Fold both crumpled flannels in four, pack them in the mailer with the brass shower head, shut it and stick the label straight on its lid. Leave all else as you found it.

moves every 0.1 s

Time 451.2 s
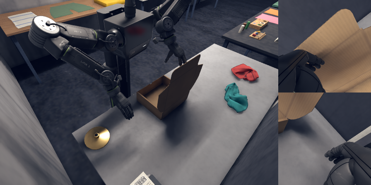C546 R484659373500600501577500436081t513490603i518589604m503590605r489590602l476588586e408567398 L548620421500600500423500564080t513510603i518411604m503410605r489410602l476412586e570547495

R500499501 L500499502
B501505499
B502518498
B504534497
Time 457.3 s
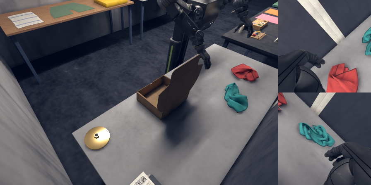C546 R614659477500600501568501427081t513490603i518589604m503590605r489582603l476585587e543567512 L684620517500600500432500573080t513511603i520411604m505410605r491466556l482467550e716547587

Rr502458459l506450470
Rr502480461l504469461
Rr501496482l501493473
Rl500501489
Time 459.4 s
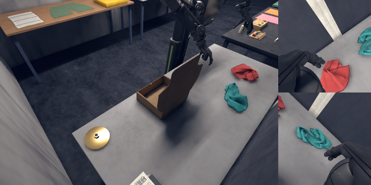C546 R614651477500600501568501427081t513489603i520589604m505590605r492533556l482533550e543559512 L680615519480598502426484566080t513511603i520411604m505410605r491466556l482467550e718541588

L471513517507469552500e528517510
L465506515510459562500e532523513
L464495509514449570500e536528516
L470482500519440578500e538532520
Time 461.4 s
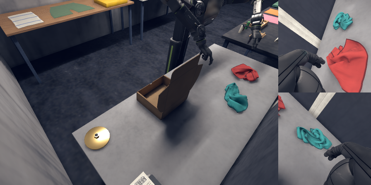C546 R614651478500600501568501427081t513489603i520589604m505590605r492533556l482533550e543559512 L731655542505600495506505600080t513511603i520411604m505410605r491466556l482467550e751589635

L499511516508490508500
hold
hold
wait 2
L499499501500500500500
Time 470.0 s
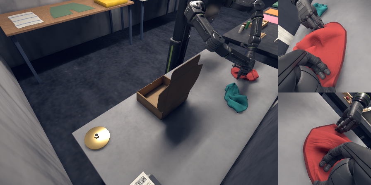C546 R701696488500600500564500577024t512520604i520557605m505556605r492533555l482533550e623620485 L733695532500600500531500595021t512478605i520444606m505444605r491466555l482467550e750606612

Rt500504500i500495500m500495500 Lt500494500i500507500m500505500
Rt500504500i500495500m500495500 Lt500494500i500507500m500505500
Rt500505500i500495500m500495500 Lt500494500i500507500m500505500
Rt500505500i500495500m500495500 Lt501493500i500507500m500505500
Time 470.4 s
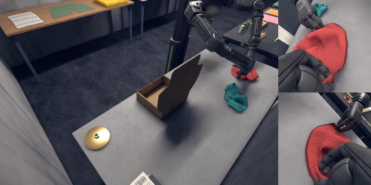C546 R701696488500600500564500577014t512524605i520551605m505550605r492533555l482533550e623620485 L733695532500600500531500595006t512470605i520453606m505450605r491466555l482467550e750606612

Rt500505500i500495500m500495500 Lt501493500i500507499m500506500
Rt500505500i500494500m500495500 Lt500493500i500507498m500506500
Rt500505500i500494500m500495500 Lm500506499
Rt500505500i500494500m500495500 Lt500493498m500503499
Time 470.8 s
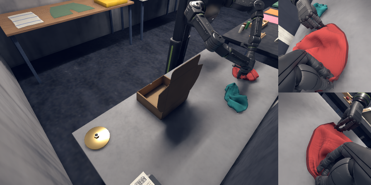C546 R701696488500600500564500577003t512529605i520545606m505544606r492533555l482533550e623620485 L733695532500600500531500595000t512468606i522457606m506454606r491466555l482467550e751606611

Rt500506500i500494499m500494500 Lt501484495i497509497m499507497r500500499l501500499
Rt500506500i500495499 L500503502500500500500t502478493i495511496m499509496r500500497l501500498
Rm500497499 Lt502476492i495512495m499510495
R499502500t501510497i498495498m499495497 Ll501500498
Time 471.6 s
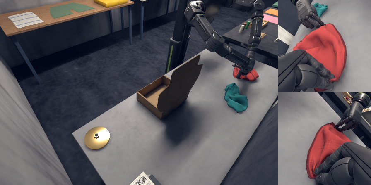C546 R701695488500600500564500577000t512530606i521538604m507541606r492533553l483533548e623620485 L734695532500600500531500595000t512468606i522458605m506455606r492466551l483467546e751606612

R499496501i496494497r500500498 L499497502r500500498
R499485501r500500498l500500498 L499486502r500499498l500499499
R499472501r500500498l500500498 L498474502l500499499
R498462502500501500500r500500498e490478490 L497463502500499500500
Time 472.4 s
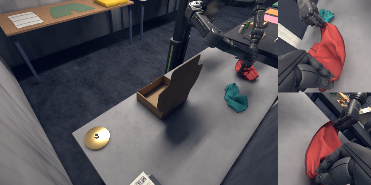C546 R700679489500600500567500574000t512531606i520539605m507541606r492534549l482534544e615608479 L732680534500600500527500596000t512468606i522458605m507455606r492465548l482465543e752596620

R479438513501513500500 L481438519500489500500l500499500e500474532
R478437513501514500500 L480437520500489500500
R478437513501514500500r499501499 L479437520500489500500
R479437513501514500500l500501500 L479438520501489500500
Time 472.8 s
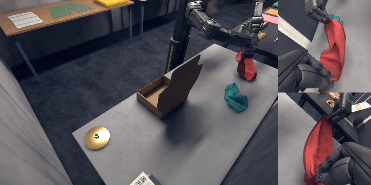C546 R692657493500600500578500562000t512531606i520539605m507541606r492535548l482534543e604595475 L726657540500600499514501599000t512468606i522458605m507455606r492464547l482465543e752588630

R479438513501514500500 L479438520501488500500
R478438513500515501500r500501499e469467503 L479438521501488500500
R477438513500515501500e469467505 L479438521500488501500
R477438514500515500500e470468507 L478438521500488501500
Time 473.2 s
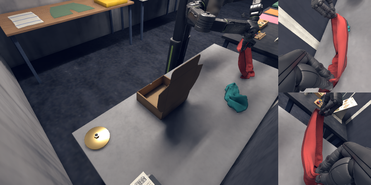C546 R686637497500600500587500549000t512531606i520539605m507541606r491536547l482535543e593584476 L719637547500600500501500600000t512468606i522458605m507455606r492464547l482465543e750581638

R477438514501515500500e473470509 L478438522501488501500
R477438514501515500500 L478438522501488500500e490470511
R477438514501515501500 L478438522501488500500e489469509
R477438514500515500500 L477438522501488500500e488468508
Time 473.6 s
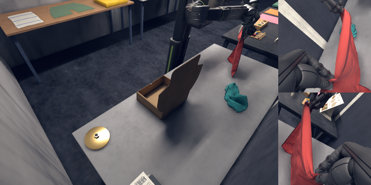C546 R679620501500600500594500535000t512531606i520539605m507541606r491536547l482535543e584575479 L713620552500600499489501599000t511468606i522458605m507455606r492464547l482465543e747573643

R481449512500513500500 L481449519501490500500e489473505
R487468508 L487467513
R494485504
hold
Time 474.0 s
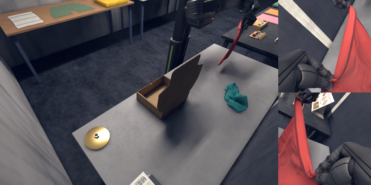C546 R673604504501600500597500522000t512531606i520540605m507541606r491536547l482535543e579570482 L708605558501600500478500598000t511468606i522458605m507455606r492464547l482465543e744566644

hold
hold
hold
hold
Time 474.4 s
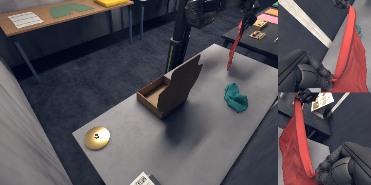C546 R674604504500600500597500522000t512531606i520540605m507541606r491536547l482535543e579570482 L708604558500600500478500598000t511468606i522458605m507455606r492464547l482465543e744566644

L498499501
R499500502 L498499501
hold
hold
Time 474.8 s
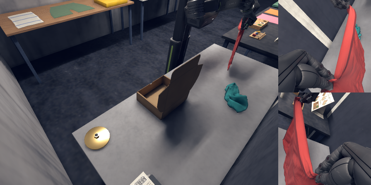C546 R674604504500600500597500522000t512531606i520539605m507541606r491536547l482535543e579570482 L707604558500600500478500598000t511468606i522458605m507455606r492464547l482465543e744566644

L499499502
hold
hold
hold
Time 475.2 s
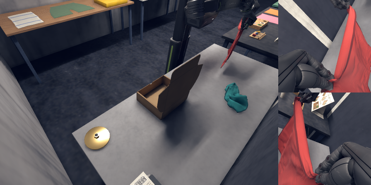C546 R674604504500600500597500522000t512531606i520540605m507541606r491536547l482535543e579570482 L707604558500600500478500598000t511468606i522458605m507455606r492464547l482465543e744566644

hold
hold
hold
hold
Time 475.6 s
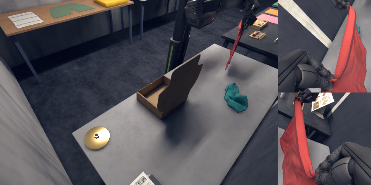C546 R674604504500600500597500522000t512531606i520540605m507541606r491536547l482535543e579570482 L707604558500600500478500598000t511468606i522458605m507455606r492464547l482465543e744566644

hold
hold
hold
hold
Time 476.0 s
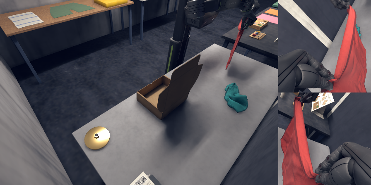C546 R674604504500600500597500522000t512531606i520540605m507541606r491536547l482535543e579570482 L707604558500600500478500598000t511468606i522458605m507455606r492464547l482465543e744566644

hold
hold
hold
hold
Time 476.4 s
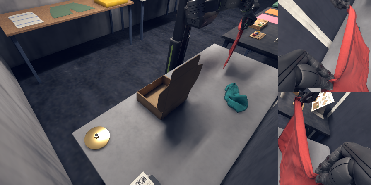C546 R674604504500600500597500522000t512531606i520540605m507541606r491536547l482535543e579570482 L707604558500600500478500598000t511468606i522458605m507455606r492464547l482465543e744566644

hold
hold
hold
hold
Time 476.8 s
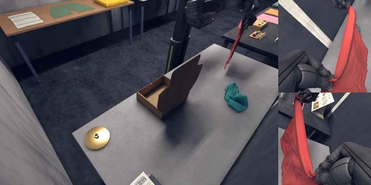C546 R674604504500600500597500522000t512531606i520540605m507541606r491536547l482535543e579570482 L707604558500600500478500598000t511468606i522458605m507455606r492464547l482465543e744566644

hold
hold
hold
hold
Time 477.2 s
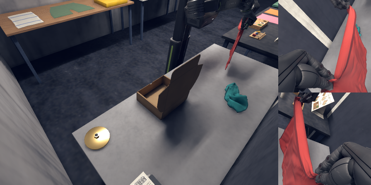C546 R674604504500600500597500522000t512531606i520539605m507541606r491536547l482535543e579570482 L707604558500600500478500598000t511468606i522458605m507455606r492464547l482465543e744566644

hold
hold
hold
hold
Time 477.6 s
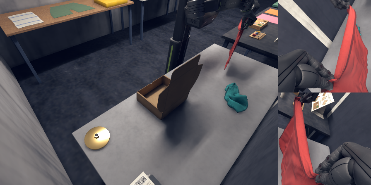C546 R674604504500600500597500522000t512531606i520539605m507541606r491536547l482535543e579570482 L707604558500600500478500598000t511468606i522458605m507455606r492464547l482465543e744566644

hold
hold
hold
hold
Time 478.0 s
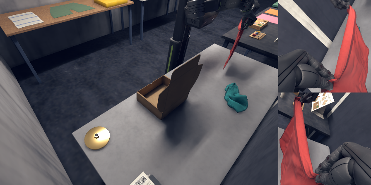C546 R674604504500600500597500522000t512531606i520539605m507541606r491536547l482535543e579570482 L707604558500600500478500598000t511468606i522458605m507455606r492464547l482465543e744566644

hold
R505512497 L505512497
R510525493 L511525493
R516536490 L516536490
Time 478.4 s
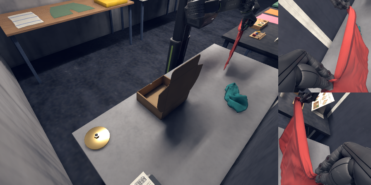C546 R675607504500600500597500522000t512531606i520539605m507541606r491536547l482535543e580571481 L709607557500600500478500598000t511468606i522458605m507455606r492464547l482465543e745567644

R518540488 L518540489500499500500
R520540488 L520540488
R520539487 L521539488
R522536486 L522537487e506516494
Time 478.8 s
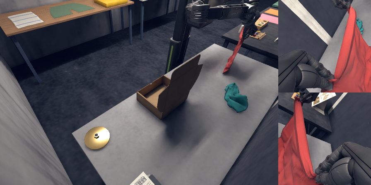C546 R681620499500600500597500522000t512531606i520540605m507541606r491536547l482535543e586575479 L715620553500600500478499597000t511468606i522458605m507455606r492464547l482465543e747574642

R524535485e526510494 L524536485e505514493
R526535484e528510495 L526535484e505513491
R527534483 L527534483e506513491
R528534482 L528534483e505513488
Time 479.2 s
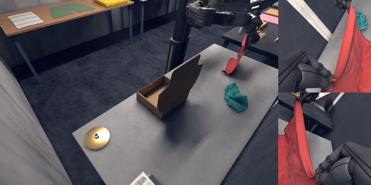C546 R690632494500600501597500522000t512531606i520540605m507541606r491536547l482535543e594579477 L723632548500600501478499597000t511468606i522458605m507455606r492464547l482465543e749578639

R530534481 L530534481
R532535480 L532535480
R534536478 L535535478
R536536477 L536536477
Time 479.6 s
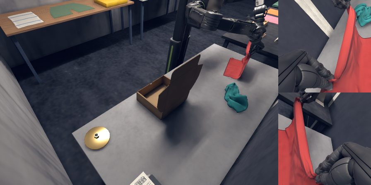C546 R700643488500600500597500523000t512531606i520540605m507541606r491536547l482535543e605585476 L734643542500600501478499597000t511468606i522458605m507455606r492464547l482465543e751582635

R537536477 L537536476
R538536476e543526506 L538536476e503511473
R538536476 L538536476
R538536476 L538535476
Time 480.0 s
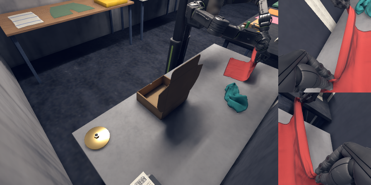C546 R712655480499600501597500523000t512531606i520540605m507541606r491536547l482535543e618593478 L746655534500600501478499598000t511468606i522458605m507455606r492464547l482465543e752586627

R537535477 L537535476
R533534479 L533534479
R525533484 L526532483
R506529496 L507528495
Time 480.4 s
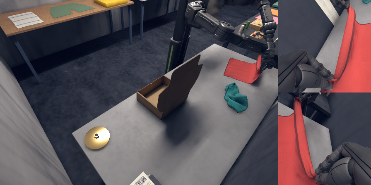C546 R724666473500600500597500523000t512531606i520540605m507541606r491536547l482535543e632604484 L757667527500600501478499598000t511468606i522458605m507455606r492464547l482465543e752591618

R487524508 L488523507
R472519517e476500489 L472519517
R465517522500500500500 L465517522
R463517523501499502500 L464517523500502502500
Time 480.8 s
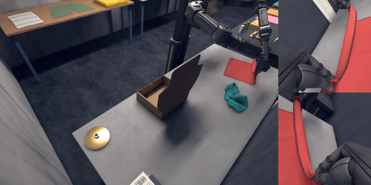C546 R718674476500600500597500522000t512531606i520540605m507541606r491536547l482535543e627606482 L752674530500600500478500597000t511468606i522458605m507455606r492464547l482465543e752596620

R465517523503497504500 L465518522502504504500
R467517522505494506500 L467518521503506507500e500504505
R467517521507491508500 L467517521505508509500
R468517521508489510500 L468517520506510511500
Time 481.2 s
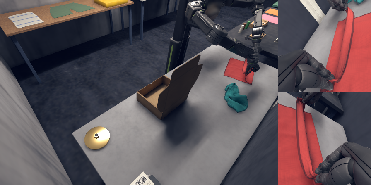C546 R707680483495600504596504527000t512531606i520540605m507541606r491536547l482535543e619606479 L741680537494600503483496598000t511468606i522458605m507455606r492464547l482465543e752598623

R470516519508489511500 L470515519506511512500
R478511514506492508500 L479511513505508509500e500500497
R488505508504495505500 L488506508
hold
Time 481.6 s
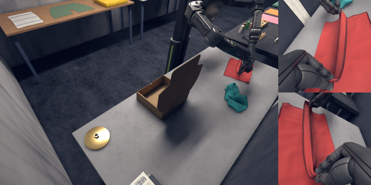C546 R700684488485598509592510537000t512531606i520540605m507541606r491536547l482535543e617609479 L734684542485598509493490599000t511468606i522458605m507455606r492464547l482465543e752598623

hold
hold
hold
hold
L499499501500501500500
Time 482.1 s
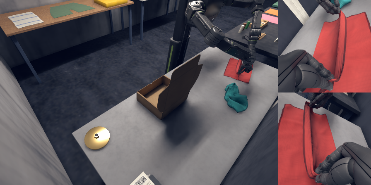C546 R699684488484598510592511538000t512531606i520540605m507541606r491536547l482535543e618609479 L733684542484598510494489599000t511468606i522458605m507455606r492464547l482465543e752598623

R499500500
hold
R499500500 L499499500500500500500
hold
hold
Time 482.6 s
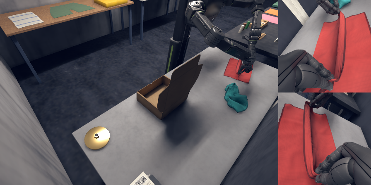C546 R699684488484598510592511538000t512531606i520540605m507541606r491536547l482535543e618610479 L733684542484598510494489599000t511468606i522458605m507455606r492464547l482465543e752598622

R492502505498502498500 L491503506499498498500
R485506510497505496500e484493495 L484506512498496496500
R479508514495506494500 L478509516497494494500
R476508516495507493500 L476509517496493493500
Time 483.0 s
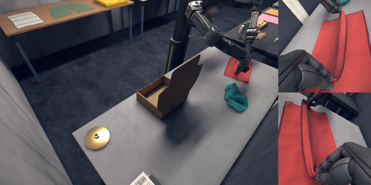C546 R695686491488599507594509533000t512531606i520540605m507541606r491536547l482535543e614608478 L729686545488599508490491599000t511468606i522458605m507455606r492464547l482465543e752601626

R476509517495507493500 L476509516495493492500
R476509517495507493500 L477509516495493492500
R477510517496506494500 L478509516496493492500
R478509517496506494500 L479510515496494493500
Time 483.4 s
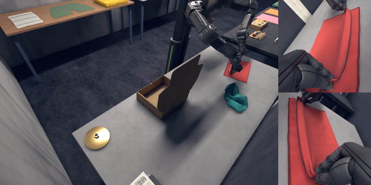C546 R688689496496600502597503526000t512531606i520540605m507541606r491536547l482535543e607605477 L722689550496600503481497598000t511468606i522458605m507455606r492464547l482465543e750610631

R484511513497504495500 L484511511497495495500
R490512508t502520493m497490495 L490512507i495510496m498510495
R496509504499501498500t501513495i499498499m498497497r500500501l500500501 L496509503499499498500t502484495i497504498m498504497r500501501l500500501
Rt500499498i501511502m499508499r500498505l501498504 Lt502501498i500493500m499494498r500501503l501502504
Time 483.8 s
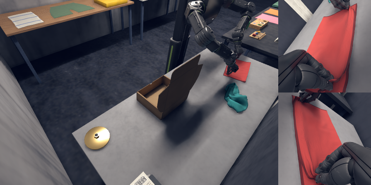C546 R685693498500600500597500523000t513531605i521541605m506542606r492536547l482535543e602608477 L719693552500600500478500598000t510468606i521458605m506454606r492465548l482465544e749615633

Rt500489499i501517501m499517499r500499505 Lt502512499i500484500m499487499r500503506
Rt500486499i500517500m499518499r500499507l500499503 Lt502514498i500483500m500486500r500501507l500501503
Rt500489500m499512500r500499504 Li499487499
Ri499505499m499504500l500500501 Li499495499m500497500l500500501
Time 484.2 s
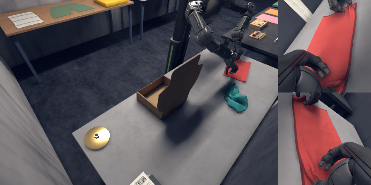C546 R685693498500600500597500522027t513519604i521558605m505560605r492534555l482534547e602609477 L719693552500600500478500598027t513480604i520441605m506440605r492466555l482466547e749615633

Rt500499500i499502500r500500501l500500501 Lt500502500i499499500l500500501
R500497500l500500501 L499497500l500500501
R500485500l500500501e501489498 L499485501l500500501
R499470500t500498500i500502500m500502500e497479496 L500470501t500501500i500498500m500498500l501501502e504482504
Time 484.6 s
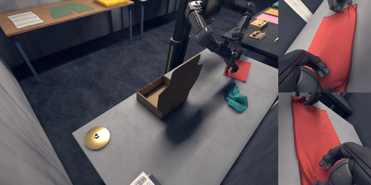C546 R685691498500600500597500523029t513519604i520560605m505560605r492534555l482534548e602608477 L719691552500600500478500598029t513482604i520440605m505440605r492466555l482466549e749615633

R498456497l500500501 L502456503e506472510
R497447494t500497500i500503500m500503500 L506447506t500502500i500497500m500497500
R496441489t500496500i500504500m500504500 L509442510t500504500i500496500m500496500
R494438485t500497500i500503500m500503500l501500501 L512438512t500503500i500498500m500498500
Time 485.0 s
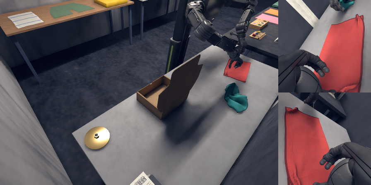C546 R684674495500600500598500522036t513515604i520564605m505564605r492534555l481534549e598598475 L721674554500600500478500598036t512485604i520436605m506436605r492466555l483467550e750606638

R494436483t500495500i500505500m500505500 L513436513t500506500i500495500m500495500
R494438483l501499500 L513438513
R495454488l500499500 L509455510
L505475506
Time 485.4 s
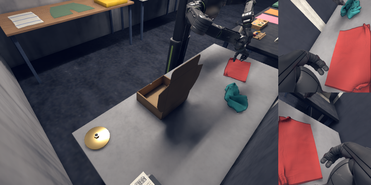C546 R683658490500600500597500522044t512511604i520568605m505568605r492534555l482533550e591589476 L725658557500600500478500598044t512489604i520432605m506432605r492466555l483467550e748597648

L501491502
hold
L500499500
hold
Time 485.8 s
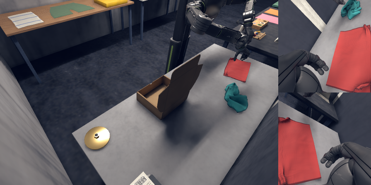C546 R683656490500600500597500522044t512511604i520568605m505568605r492534555l482533550e590588476 L725655557500600500478500598045t512489604i520432605m506432605r492466555l483467550e748596649

R501502504500504500500e506495500 L499501497500502500500
R503506510500511500500e509495500 L500506489500505500500e503499487
R506510515500518500500 L501510482500509500500e506498479
R507512519500522500500 L501512477500512500500
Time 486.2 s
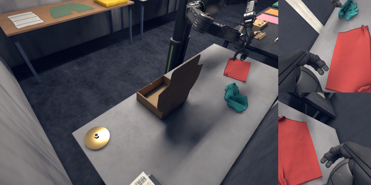C546 R684658492499600500599501510044t512511604i520568605m505568605r492534555l482533550e592587476 L725657554500600501484499599045t512489604i520432605m506432605r492466555l483467550e749596646

R508512520500523500500 L501512476499513500500
R508512520500524500500 L500512475499513500500
R508512520500524499500 L500512476499513500500
R508512520500524499500 L500512476500513500500
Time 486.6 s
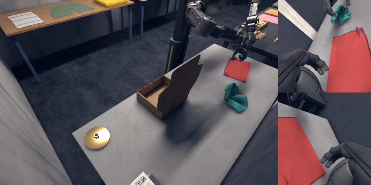C546 R686662499499600500599501484044t512511604i520568605m505568605r492534555l482533550e597592475 L726662546500600500499500600045t512490604i520432605m506432605r492466555l483467550e751596638

R508512520500524499500 L501512476500513500500
R508512520500524499500 L501513475499512500500
R508512520500524499500e533518504 L500513475499512500500
R508512520500524499500 L500513475499513500500
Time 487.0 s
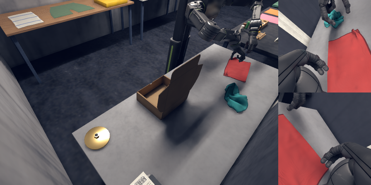C546 R689666505500600500591500459044t513511604i520568605m505568605r492534555l482533550e605598476 L727666538500600500513500599045t512490604i520432605m506432605r492466555l483467550e752596629

R508512520500524499500 L500512476500513500500
R508512521500524499500e538518509 L501512476500513499500
R508512521500524500500e542512511 L500512476500513499500
R508513520500524500500e546503513 L500512475499513500500
